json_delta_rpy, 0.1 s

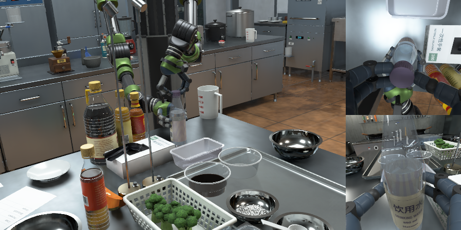R 646 233 114, 75 64 -16, 64 -76 1, 52, tips 0 -33 144, 12 37 146, -12 37 146. L 652 233 215, -5 4 -100, 69 -72 -6, 24, tips 0 20 128, 12 -21 130, -12 -20 131. Camera 1930 501 584, -92 -20 -32, -19 98 -6

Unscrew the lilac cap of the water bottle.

{"right": {"grip": 0.30}, "left": {"position": {"x": 0.1, "y": 0.0, "z": 1.0}, "rotation": {"roll": 0.0, "pitch": 0.1, "yaw": 6.5}, "grip": 0.07}}
